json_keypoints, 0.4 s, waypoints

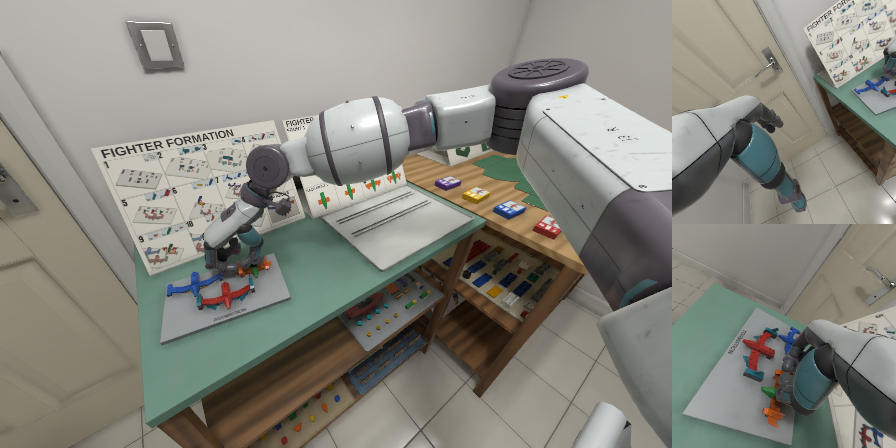R 715 -93 30, -1 -2 -100, 26 97 -2, 0, tips 24 47 133, 28 69 136, 9 56 78. L 541 346 244, 0 0 -100, -100 0 0, 119, tips 22 14 152, 30 -130 154, 6 -130 154. Base. Head -34 36. Camera 249 -48 449, 68 -45 -58, -55 -83 0
{"right": {"points": [715.4, -90.2, 149.7, 712.0, -102.3, 30.0, 717.1, -83.0, 29.5], "thumb": [24.1, 46.8, 133.2], "index": [27.7, 69.3, 135.6], "middle": [8.5, 55.8, 78.4]}, "left": {"points": [540.6, 345.8, 363.7, 471.0, 345.7, 243.7, 610.0, 345.7, 243.7], "thumb": [21.6, 13.6, 151.9], "index": [29.9, -129.6, 153.6], "middle": [5.8, -130.1, 154.5]}, "base": [0.0, 0.0, 0.000], "head": [-0.587, 0.623]}

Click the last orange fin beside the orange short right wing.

{"right": {"points": [715.7, -90.6, 140.2, 712.5, -104.2, 20.6, 717.7, -84.6, 19.9], "thumb": [26.0, 53.3, 130.2], "index": [28.7, 63.4, 132.6], "middle": [8.6, 55.9, 78.3]}, "left": {"points": [540.8, 345.5, 363.9, 471.2, 345.4, 244.0, 610.2, 345.4, 243.9]}, "base": [0.0, -0.2, -0.001], "head": [-0.585, 0.624]}
